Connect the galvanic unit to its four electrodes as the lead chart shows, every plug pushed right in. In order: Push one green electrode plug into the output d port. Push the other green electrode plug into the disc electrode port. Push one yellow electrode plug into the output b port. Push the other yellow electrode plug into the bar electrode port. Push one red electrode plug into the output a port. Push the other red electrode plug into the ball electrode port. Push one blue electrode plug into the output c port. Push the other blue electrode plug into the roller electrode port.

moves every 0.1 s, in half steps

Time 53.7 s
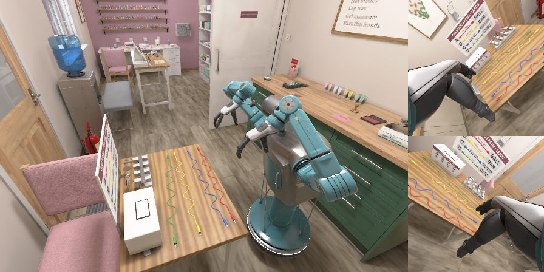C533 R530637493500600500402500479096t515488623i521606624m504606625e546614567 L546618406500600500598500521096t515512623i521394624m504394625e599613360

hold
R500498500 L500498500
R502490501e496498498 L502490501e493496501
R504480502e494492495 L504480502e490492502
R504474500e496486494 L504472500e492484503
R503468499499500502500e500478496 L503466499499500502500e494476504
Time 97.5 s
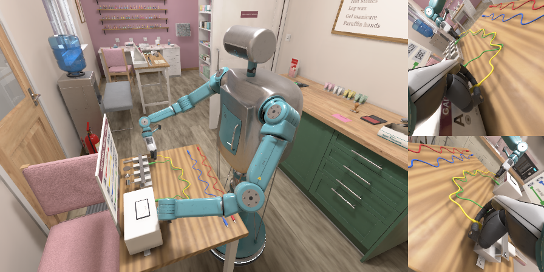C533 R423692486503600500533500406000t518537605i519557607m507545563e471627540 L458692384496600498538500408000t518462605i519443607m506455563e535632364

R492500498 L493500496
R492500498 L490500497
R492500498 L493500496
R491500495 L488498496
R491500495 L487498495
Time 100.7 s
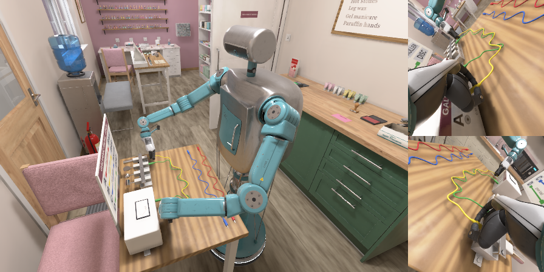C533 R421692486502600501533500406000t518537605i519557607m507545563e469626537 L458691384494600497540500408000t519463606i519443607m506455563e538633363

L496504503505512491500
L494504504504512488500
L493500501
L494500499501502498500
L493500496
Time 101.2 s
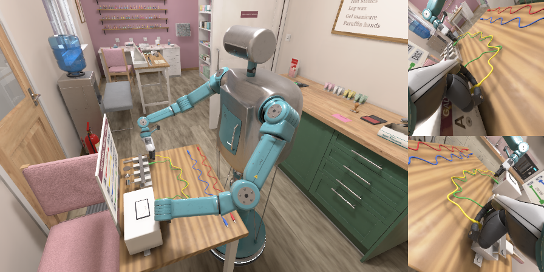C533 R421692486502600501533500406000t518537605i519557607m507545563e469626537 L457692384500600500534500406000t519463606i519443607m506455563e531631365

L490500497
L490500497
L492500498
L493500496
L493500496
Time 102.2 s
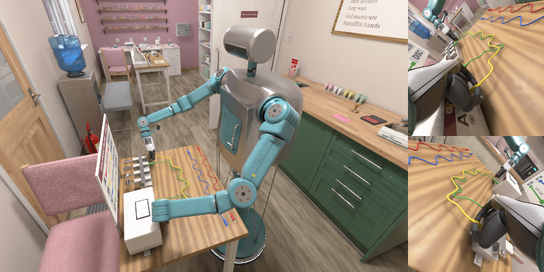C533 R421692486502600501533500406000t518537605i519557607m507545563e469626537 L456692384500600500534500406000t519463606i519443606m506455563e529630366

R492500498499500502500 L493496492499500502500
R486500497498500504500 L488496492498500504500
R482498495 L486496493498500504500
R482498495498500504500 L484498492498502504500
R479496496499502506500 L483498489497502505500
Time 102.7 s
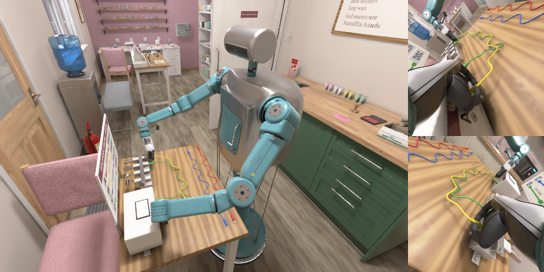C533 R419692486500600500534500406000t519537605i519557607m507545563e469626536 L454692383498600499532500405000t519463606i519443607m506455563e528630367

R476498495499502506500 L480496490
R476498495 L480496490
R476496495498502504500t501516490i503484490 L480496490500498504500
R475496496
L487496491
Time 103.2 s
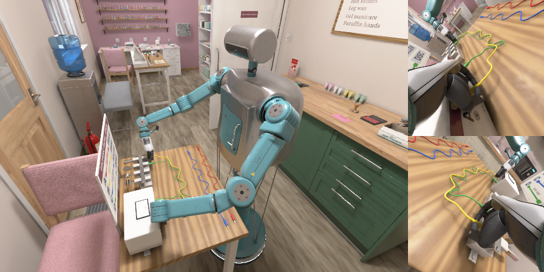C533 R417692485498600499533500406000t520538604i520557607m507545563e468625535 L453692382495600498532500405000t519463606i519443607m506455563e527629367

hold
hold
R491498500 L492496494
R499498502 L499496497
R504500502 L503498499t500485491
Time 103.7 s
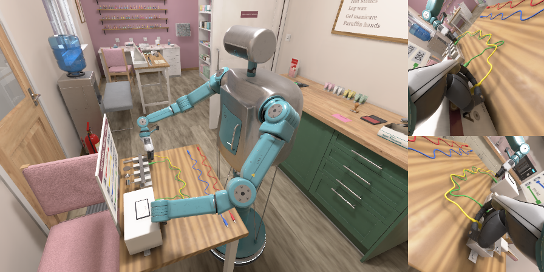C533 R418692485497600499533500406000t519538605i519557607m507545563e469626537 L453692382495600498532500405000t519463606i519443607m506455563e528630366

R505500503 L504498500500500500500
hold
R504500502
hold
hold
R502500501
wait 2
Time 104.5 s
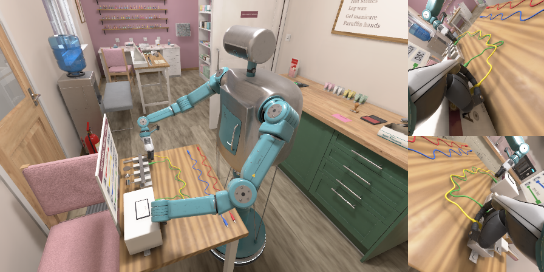C533 R418692485497600499532500405000t518538605i519557607m507545563e470626538 L454692382495600498532500405000t518463606i519443607m506455563e529630366

hold
Rt502513492i502486491 Lt501487493i504516489
Rt501506497i501493497 Lt500494498i501507496
R502500501t500499500i500499500 Lt500501500i501500500
R502500501t500499500i500501500 Li500499500
Rt500499500i500502499 Lt500502499i500499499
Rt500498500i500502499 Lt500502500i499498499
Rt500497501i500502500 Lt501503501
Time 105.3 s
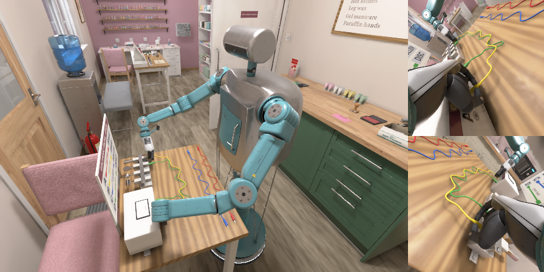C533 R418692485497600499532500405003t518535605i519560607m507545563e470626538 L454691382495600498532500405003t518466606i518440607m506455563e529630366

Rt500498500i500501500 Lt500502500i500498500
R500498500 Lt500500499i500499500
R505490503500506500500m500500501 L505490503500494500500m500500501
R515478505500512500500t500499500i499501500m500499505 L513476505500488500500t500501500i500499500m500501505
R528470512499522502500t500499501m500500506 L529468506500478500500m500500506
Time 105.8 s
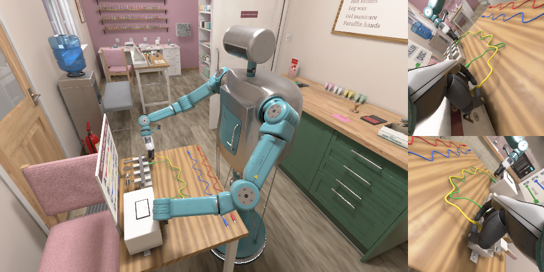C533 R420689486497600499528500404005t518533605i519562607m507545565e471627542 L455689383495600498536500407005t518467605i518438607m506456565e532631364

R539468520500530500500t500497501i499502500m500500506 L542468506500470500500t500503501i500498501m500500506
R548478524498536499500t499497501m500500505 L552480504503464499500m500500506
R552490526498538499500m500499505 L556492504503462499500m500501505
R553498529498538499500 L559500503503464499500
R553500529498538499500 L559500503502464501500
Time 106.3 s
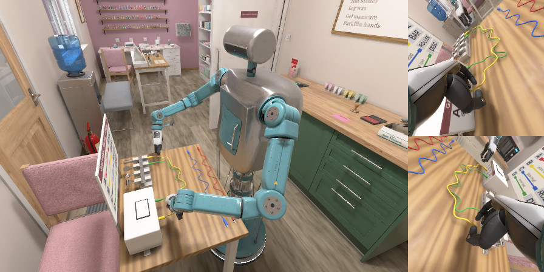C533 R432685492497600500497500400009t517530606i518564607m507544573e484628562 L468685384496600497563500422008t518470606i518436608m506457574e553634357

R554502530498538499500 L560502501500462500500
R554504530501538498500 L560504501501462498500
R553506529501538498500 L559504503503464499500
R554508527498538499500 L559506503503464499500
R555508528498538499500 L561508504500462500500
